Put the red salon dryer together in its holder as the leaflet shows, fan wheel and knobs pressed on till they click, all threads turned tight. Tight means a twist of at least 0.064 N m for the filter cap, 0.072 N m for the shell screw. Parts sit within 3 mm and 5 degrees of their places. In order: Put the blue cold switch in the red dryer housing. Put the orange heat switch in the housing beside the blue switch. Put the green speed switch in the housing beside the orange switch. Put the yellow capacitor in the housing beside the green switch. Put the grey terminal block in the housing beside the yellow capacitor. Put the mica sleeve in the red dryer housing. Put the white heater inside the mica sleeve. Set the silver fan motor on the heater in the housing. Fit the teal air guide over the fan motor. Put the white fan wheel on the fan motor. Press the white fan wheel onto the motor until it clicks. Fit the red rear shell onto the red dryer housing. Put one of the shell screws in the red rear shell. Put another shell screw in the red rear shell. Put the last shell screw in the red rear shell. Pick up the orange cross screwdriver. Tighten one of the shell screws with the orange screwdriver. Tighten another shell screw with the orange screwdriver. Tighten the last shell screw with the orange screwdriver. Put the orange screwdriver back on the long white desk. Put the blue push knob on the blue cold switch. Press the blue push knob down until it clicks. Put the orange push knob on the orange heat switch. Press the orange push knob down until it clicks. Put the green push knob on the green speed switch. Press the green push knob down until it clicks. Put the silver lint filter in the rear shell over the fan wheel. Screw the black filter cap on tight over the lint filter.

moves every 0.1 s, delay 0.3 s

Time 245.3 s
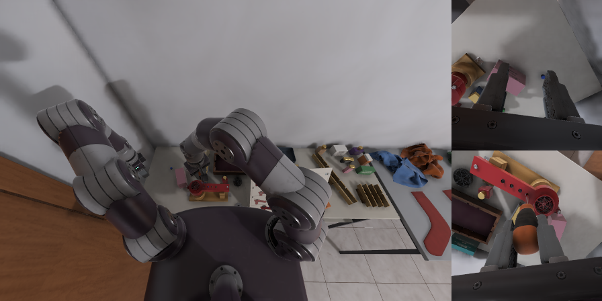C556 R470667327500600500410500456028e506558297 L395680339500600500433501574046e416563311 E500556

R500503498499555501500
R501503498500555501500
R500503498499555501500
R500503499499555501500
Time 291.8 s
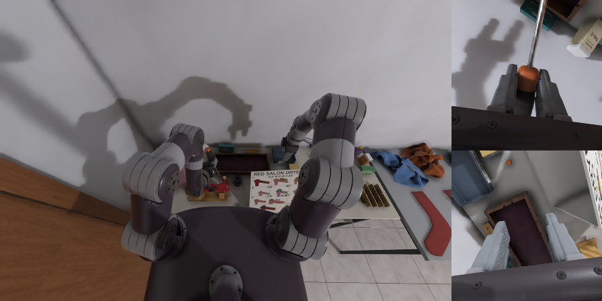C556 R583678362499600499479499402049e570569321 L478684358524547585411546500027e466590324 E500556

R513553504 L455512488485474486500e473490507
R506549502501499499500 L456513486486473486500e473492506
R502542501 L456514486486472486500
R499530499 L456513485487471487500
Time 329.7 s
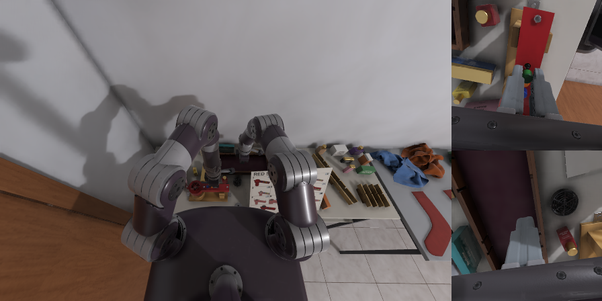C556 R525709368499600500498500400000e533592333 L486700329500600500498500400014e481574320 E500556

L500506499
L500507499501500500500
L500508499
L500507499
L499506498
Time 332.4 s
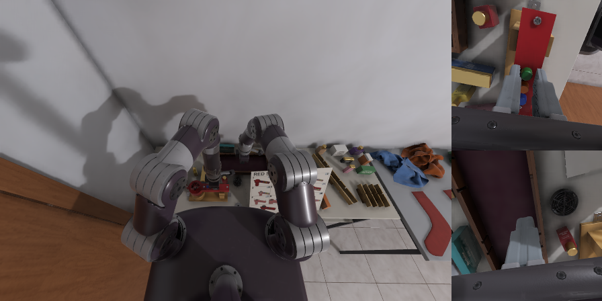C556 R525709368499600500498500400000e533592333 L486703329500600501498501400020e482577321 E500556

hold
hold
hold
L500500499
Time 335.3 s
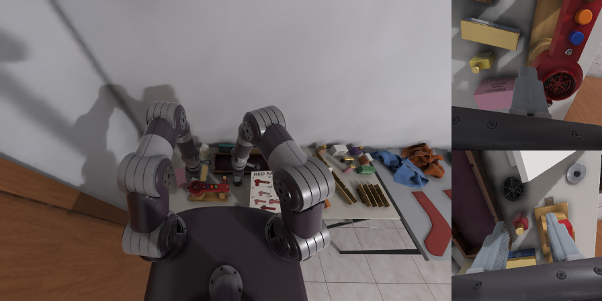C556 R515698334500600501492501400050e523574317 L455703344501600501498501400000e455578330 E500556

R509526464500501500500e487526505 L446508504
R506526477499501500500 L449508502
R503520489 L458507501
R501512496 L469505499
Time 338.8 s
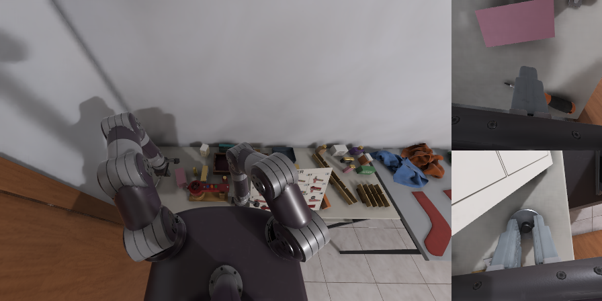C556 R519739309500600500489500401012e514614320 L415709349500600500498500400000e424586328 E500556

hold
Re505499493
Re508498488
Re508498488
R501496499
R501490500
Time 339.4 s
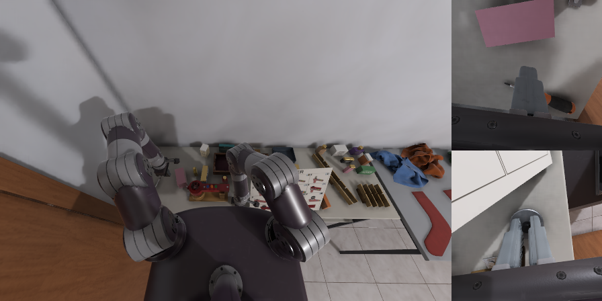C556 R519740309500600500489500401012e515613317 L415709349500600500498500400000e424586328 E500556

R501480500
R501466500e504466494 Le500500499
R501454499
R501445499
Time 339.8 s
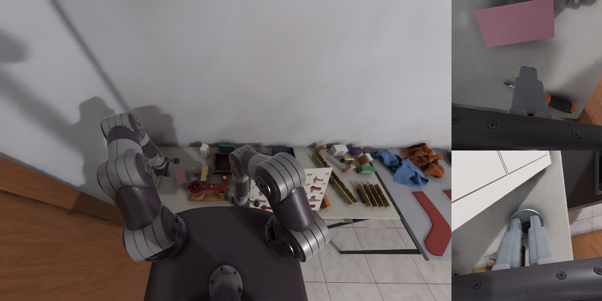C556 R519736310500600500489500401012e516608315 L415709349500600500498500400000e424586328 E500556

R499445499
R494451501
R483464505500502500500e500467479
R468477510500503500500e494483476 Le501500500
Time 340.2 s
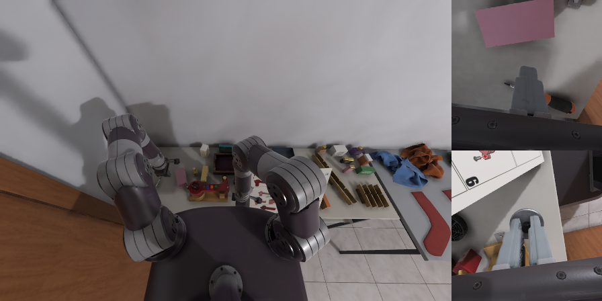C556 R519716310500600500489500401012e519586310 L415710349500600500498500400000e424587328 E500556

R455487513500504499500
R445492516500505499500
R440495518500505500500
R438497518500505501500
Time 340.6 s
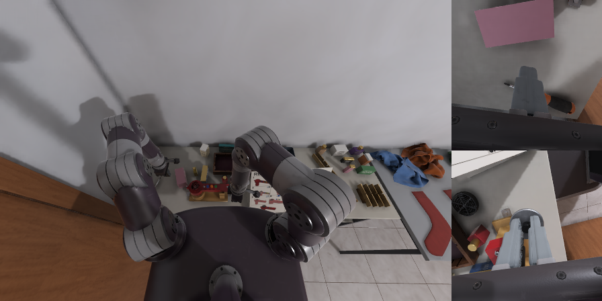C556 R509701313500600501486501401012e516575302 L415708349500600500498500400000e424586328 E500556

R439497518501505501500
R442496517501505501500
R449496514501504501500
R458497512501503501500
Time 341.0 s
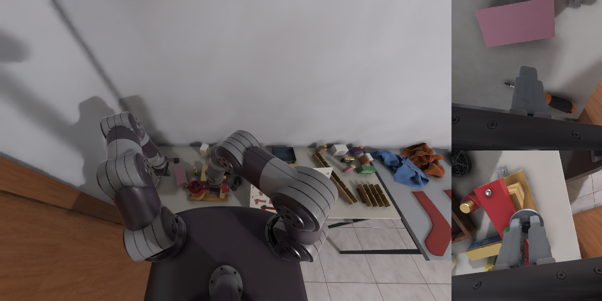C556 R483699321501600501478501402012e503580301 L415708349500600500498500400000e424586328 E500556

R468498509501503501500
R479498506
R489499503500501501500
hold
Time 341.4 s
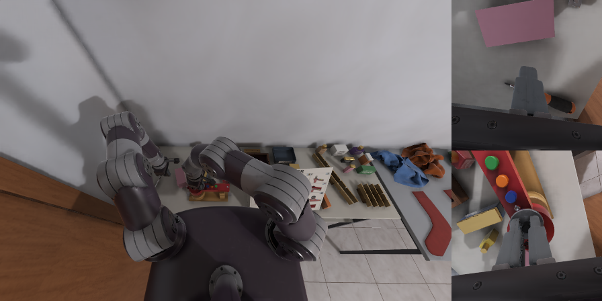C556 R462698327501600502473502404012e495586301 L415708349500600501498501400000e424586328 E500556

R500499499
hold
hold
R501503499500500501500
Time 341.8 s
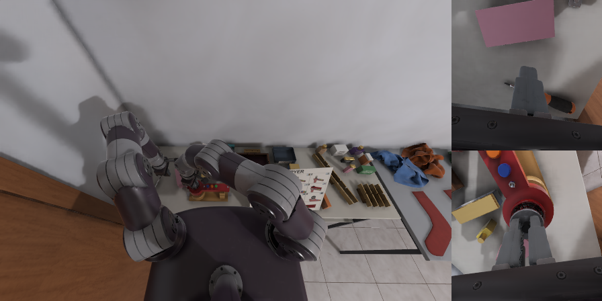C556 R458698329501600502471502404012e494587302 L415708349500600500498500400000e424586328 E500556

R502508498499500501500
R502510498
R501509498
R501507499
R501506499
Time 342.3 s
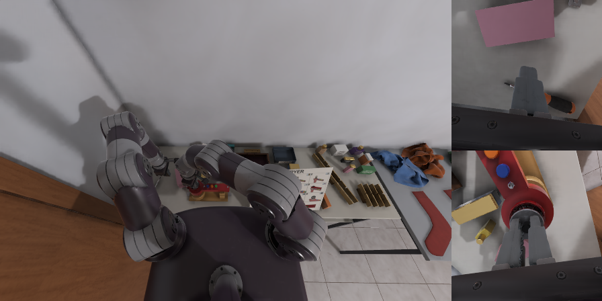C556 R458700328500600501471501404012e493590302 L415708349500600500498500400000e424586328 E500556

hold
hold
R501500499500500500503
hold
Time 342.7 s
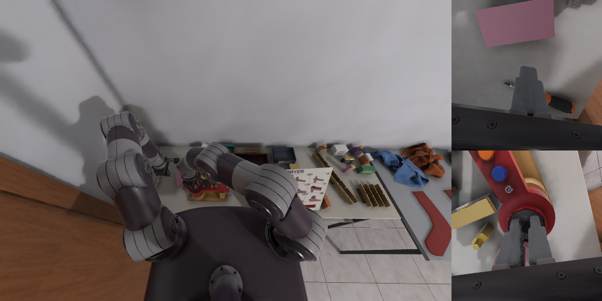C556 R458704328500600501471501404012e493592303 L415708349500600500498500400000e424586328 E500556

hold
R501496499
R502493499
R501492499
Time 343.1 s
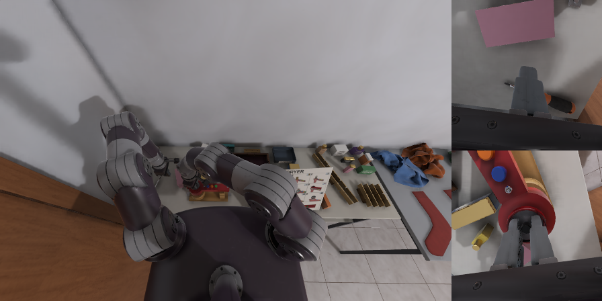C556 R458704328500600501471501404015e493592303 L415708349500600500498500400000e424586328 E500556

R501492499 L502499499500500500540
R502489499 L507499501500500500540
R506486499 L515500502500499500540
R519482499 L528500504500497500540
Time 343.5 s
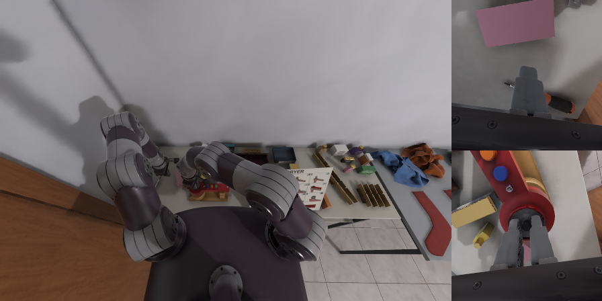C556 R458701328500600501471501404015e493589302 L415708349500600500498500400000e424586328 E500556

R534478499 L541501507500495500540
R548477499 L553502509500493500518
R557477499 L561503509500492500500
R561478499 L563502507500493500500
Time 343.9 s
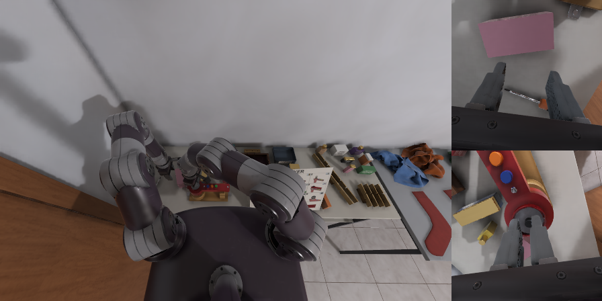C556 R466693328500600501471501404015e499581302 L427709351500600500502500400080e433586331 E500556

R561478499 L563502505500493500500
R561478499 L564503503500492500500
R562478499 L565503502500492499500
R561478499 L564503499500493499500
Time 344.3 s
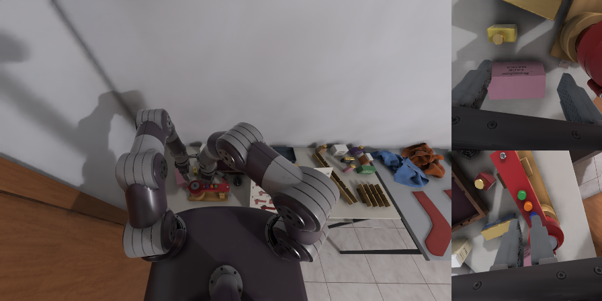C556 R487685328499600501471501404015e514567301 L450710354499600500512500401088e453587334 E500556

R561478498 L564503497501493499500
R562478498 L564503494501492499500
R562478499 L563503493500492499500
R559479499 L560503491500493499500
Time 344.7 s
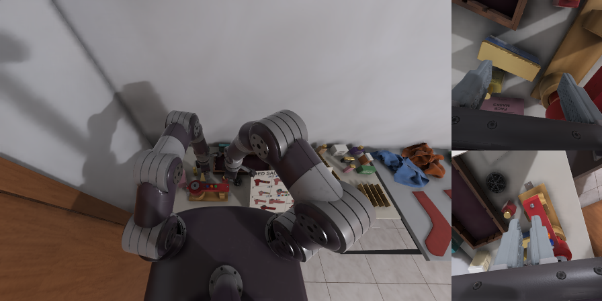C556 R513675328499600501471501404015e532556297 L478712355499600500523500403088e474590332 E500556

R556480499 L557503490500493499500
R547483499 L548502491500494499500
R536486499 L536502492500495499500
R524490499 L524501495
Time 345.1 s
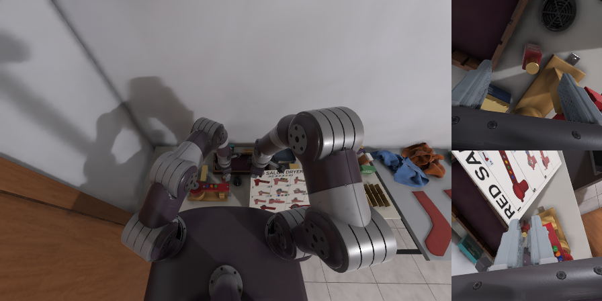C556 R542665328498600501471501404015e545549290 L508714351499600500536500407088e492594326 E500556

R513494499 L513500497500499499500
R506497500 L506500498
hold
hold
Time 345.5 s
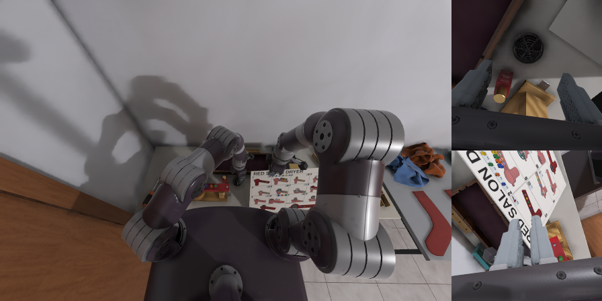C556 R553661328499600501471501404015e549547288 L519715349499600500540500408088e498597323 E500556

hold
hold
hold
R497498499 L497499499
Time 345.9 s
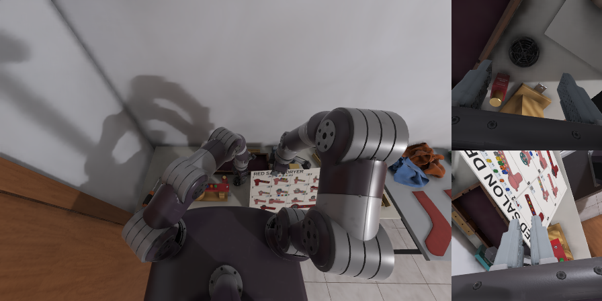C556 R554661328500600501471501404015e550547288 L520715349500600500540500408088e499597322 E500556

hold
hold
hold
Re501497508 L499505501501500500476
L498512501
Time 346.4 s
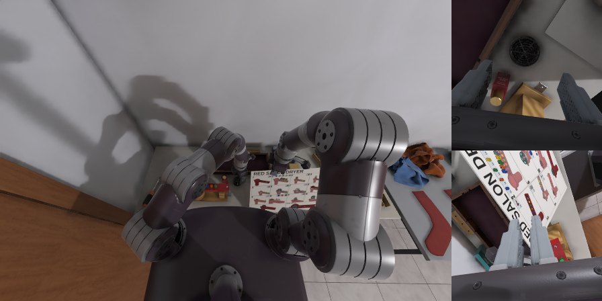C556 R554661328500600501471501404015e549547287 L520715349500600500540500408088e499597322 E500556

R499500499500500500500 L498523501
L498532500501500500500
L499533499
L500531499
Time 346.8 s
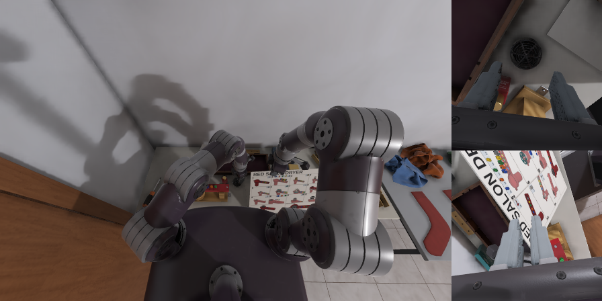C556 R554663328500600501471501404015e550548289 L520722349500600500540500409064e499605323 E500556

L499524499
L499518499
L500511500
L499506499
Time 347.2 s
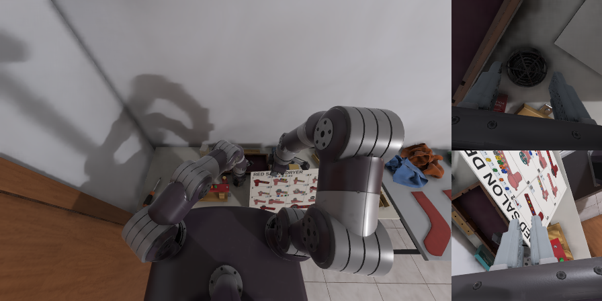C556 R554663328500600501471501404015e550547289 L520737350500600501540501409064e499618323 E500556

L499503499
hold
hold
L499499499500500500488
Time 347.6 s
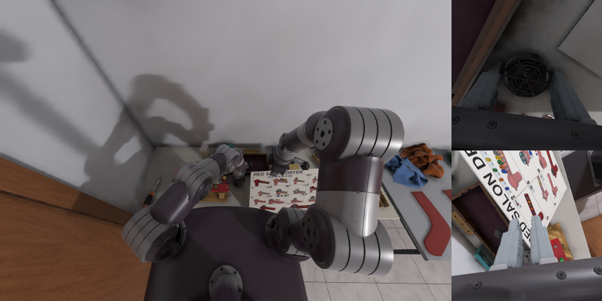C556 R554663328500600501471501404015e550547289 L520740350500600501540501409064e499622323 E500556

hold
hold
hold
hold
hold
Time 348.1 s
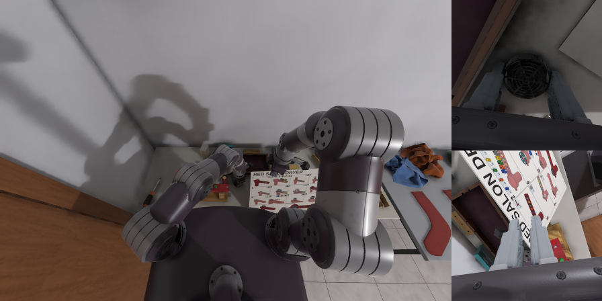C556 R554663328500600501471501404015e550547289 L520740350500600501540501409057e499622323 E500556

L499493499
L499484499
L500471500
L500459500
L497451499500499500500
L493450499499498500500
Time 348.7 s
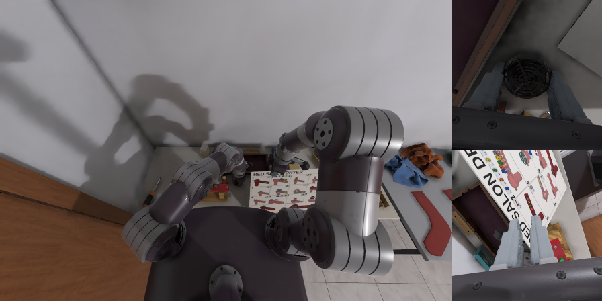C556 R554663328500600501471500404015e550547289 L520733350500600502540501409057e499615323 E500556

L482460499499496500500
L470470499499493501500
L456476498499489501500
L447478497499486500500
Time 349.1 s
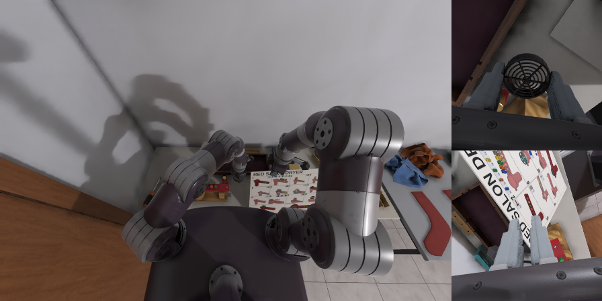C556 R554663328499600501471500404015e550547289 L518715350501600502542501409057e496595323 E500556

L442480493499485501500
L440481488499484501500
L441483480500484501500
L444486474500484501500
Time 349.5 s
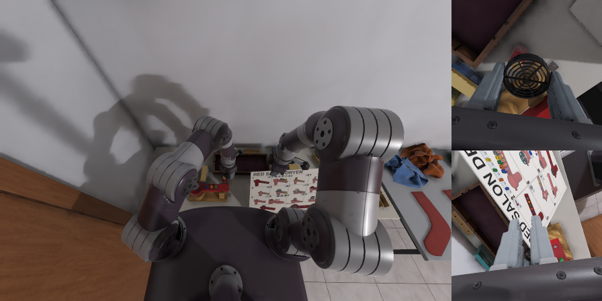C556 R554663328499600501471500404015e550547289 L498705349501600501558500418057e483582325 E500556

L449490471499485501500
L455493470499486501500
L463497474499489501500
L472501479499492501500
